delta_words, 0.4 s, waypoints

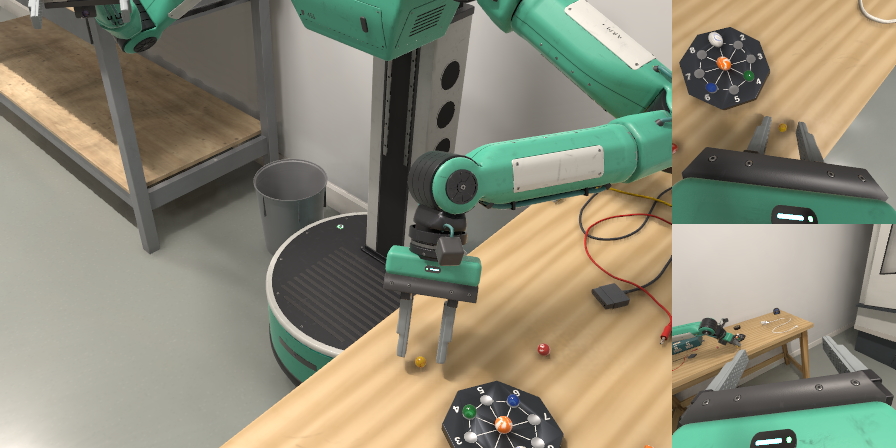R -366 350 923, 27 13 -95, -96 -3 -28, 110. L 107 625 539, -11 87 -48, -98 0 22, 37. Camera 655, 0 62 78, 100 0 0

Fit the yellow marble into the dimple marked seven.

R right 0 tipaway 0 L down 12 near 3 tipaway 0
